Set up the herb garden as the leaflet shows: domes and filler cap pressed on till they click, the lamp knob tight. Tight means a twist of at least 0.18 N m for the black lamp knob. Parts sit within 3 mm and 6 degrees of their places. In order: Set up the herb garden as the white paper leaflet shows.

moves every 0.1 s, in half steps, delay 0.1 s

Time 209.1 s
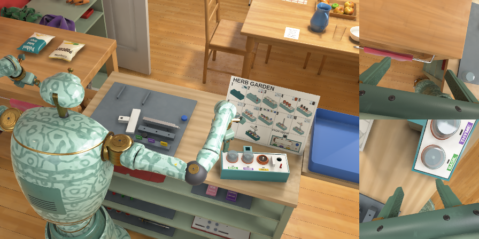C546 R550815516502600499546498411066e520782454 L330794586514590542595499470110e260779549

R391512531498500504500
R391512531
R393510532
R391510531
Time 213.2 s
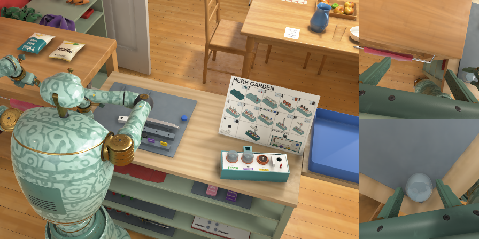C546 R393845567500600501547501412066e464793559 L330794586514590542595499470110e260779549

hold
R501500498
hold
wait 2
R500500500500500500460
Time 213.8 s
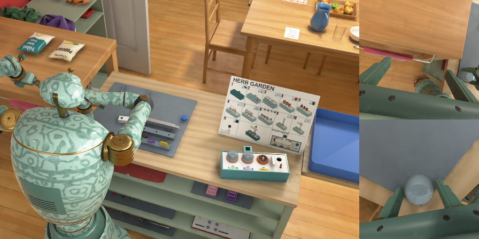C546 R393846567500600501547501412066e464795559 L330794586514590542595499470110e260779549

R500500500500500500460
R498498499500500500460
R499498497500500500490
R509486495500500500490
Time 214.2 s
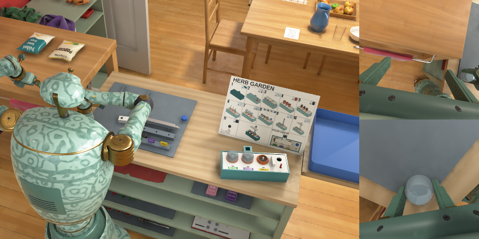C546 R393846567500600501547501412051e464795559 L330794586514590542595499470110e260779549

R526466492500502500490
R550456488
R575460480500504500500e572484478
R593464475
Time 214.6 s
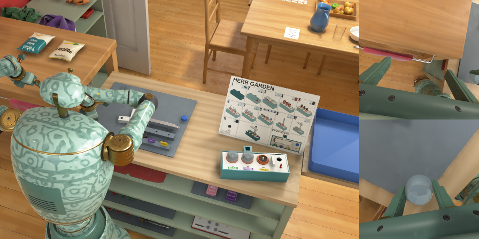C546 R400839565500600502546501411051e470791558 L330794586514590542595499470110e260779549

R598470473498504499500
R598474473498506499500
R600476473499506497500
R600476473499504497500
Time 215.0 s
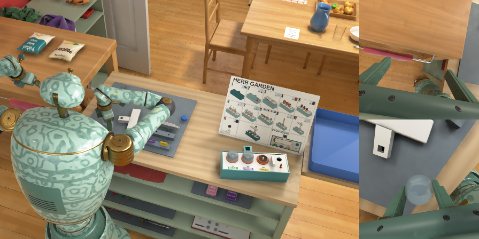C546 R421833559499600501542502409051e490788549 L330794586514590542595499470110e260779549

R598476473498504499500
R599478471498506499500
R601480472
R603482472499504497500
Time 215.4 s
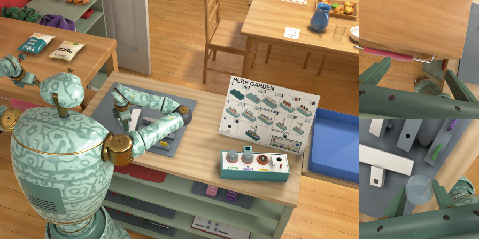C546 R443828553499600501539501408051e508785532 L330794586514590542595499469110e260779549

R600484473498506499500
R600486473498506499500
R600486473500504500500
R603486472501504498500
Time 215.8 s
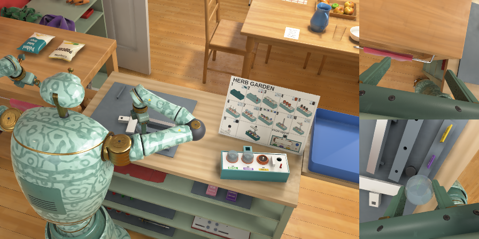C546 R464825548499600501536501407051e521782509 L330794586514590542595499469110e260779549

R603486472499506497500
R600486473498506499500
R602486474500506500500
R603486472
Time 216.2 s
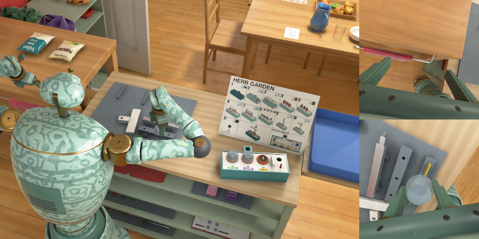C546 R486822542499600501532501405051e525782485 L330794586514590542595499470110e260779549

R601486472499504497500
R602486474499506497500
R602486474500506500500
R602486474500506500500
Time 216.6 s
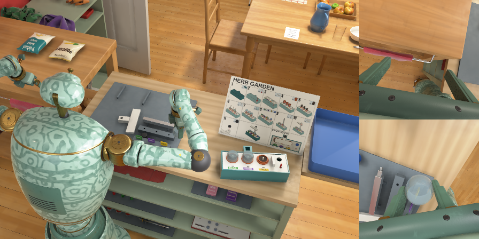C546 R508819536500600501529501404051e524782469 L330794586514590542595499470110e260779549

R602486474
R603486472499504497500
R603486472499506497500
R602490474501506498500
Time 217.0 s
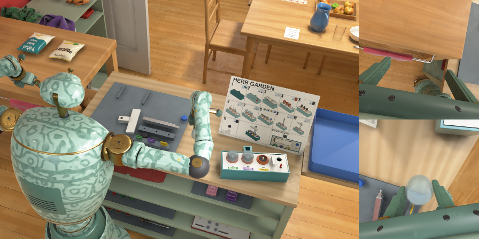C546 R530816530499600500526501403051e523783462 L330794586514590542595499470110e260779549

R601494476501506498500
R590504477
R570514482499502497500
R545516488499502497500
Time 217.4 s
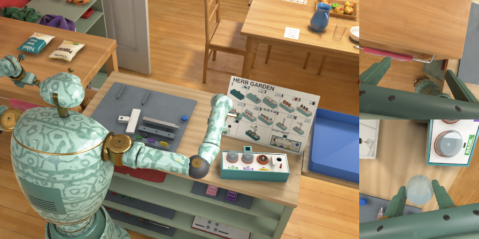C546 R550816525500600501522501403051e523783462 L330794586514590542595499470110e260779549

hold
R503502497
hold
hold
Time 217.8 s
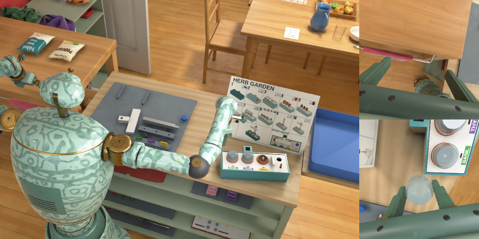C546 R553817524501600500522500402051e523783462 L330794586514590542595499470110e260779549

R500500500 B500498500
B500490500
B499479500
B499469500
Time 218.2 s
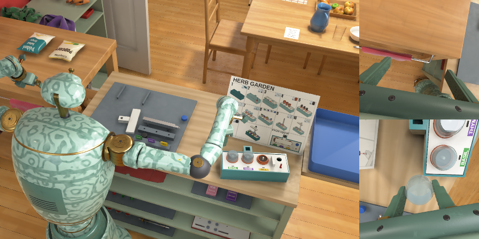C546 R556817523501600500522500402051e524783461 L332794586514590542595499470110e262779549

B499461500
B499454500
B499450501
B499449501
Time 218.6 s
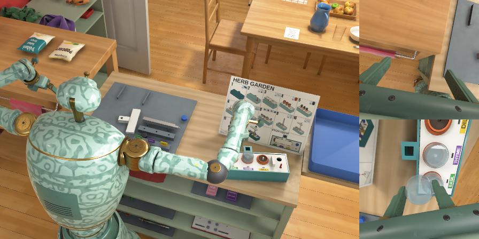C546 R573817517501600500522500402051e540783456 L349794580514590542595499470110e277779543

B499450500
B499454500
B499460500
B499468500
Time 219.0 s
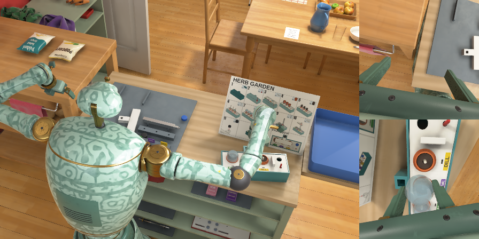C546 R593818511500600500522500402051e560783449 L369794573514590542595499470110e297779536

B500478500
B500490500
hold
hold
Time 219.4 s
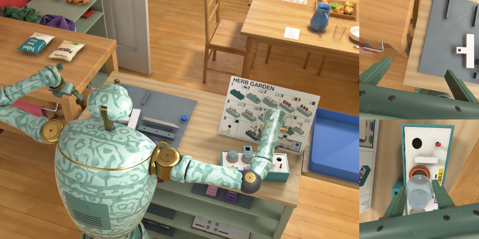C546 R600818508500600500522500402051e569783446 L377794570514590542595500470110e306779533

hold
hold
R507506499
R514516498498500499500
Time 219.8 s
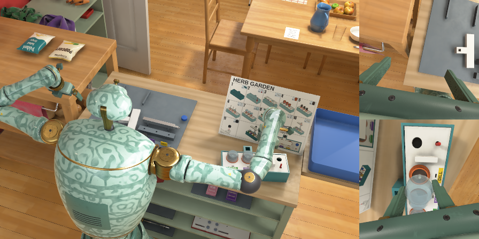C546 R600818508500600500522500402051e569783446 L376794570514590542595499470110e306779533

R512532499
R505542498
R501532498500500500500
R500514500
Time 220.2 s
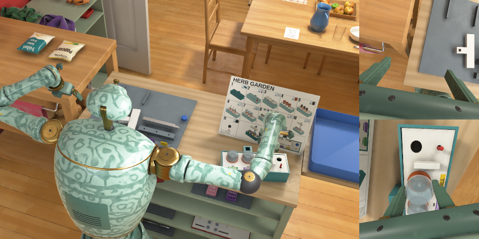C546 R602825508501600499522499402051e569783446 L376794570514590542595499470110e306779533

R500504500
hold
hold
R497502497512500503500
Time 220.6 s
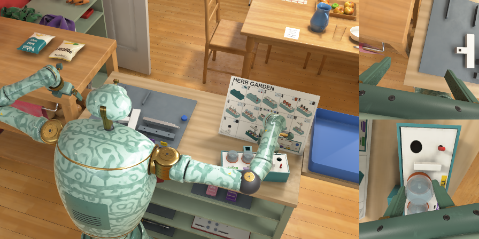C546 R602826508500600499522499402051e569783445 L376794570514590542595499470110e306779533

R495502496522500506500
R498500495516500503500
R499502497506500501500
R500506500
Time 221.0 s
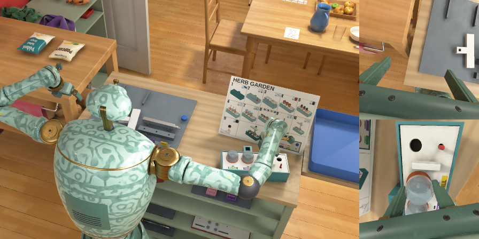C546 R602827507498600509522509403051e567783441 L376794570514590542595499470110e306779533

R500506500
R499504502
R497502505
R497502505495500497500
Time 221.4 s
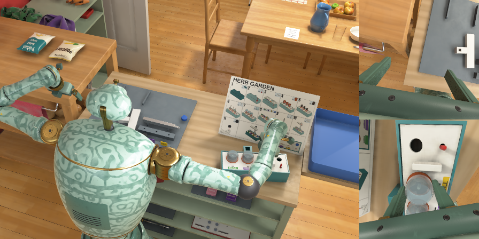C546 R601828508498600509522510403051e567784440 L376794570514590542595499470110e306779533

R499502502488500497500
R501502498486500498500
R501504498488500497500
R498502499493500497500
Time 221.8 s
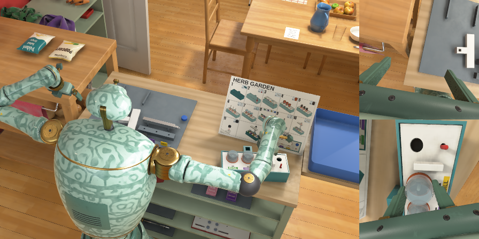C546 R602829508500600502522502402051e568784443 L376794570514590542595499470110e306779533

R498500499
hold
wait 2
R499502497
R499504497
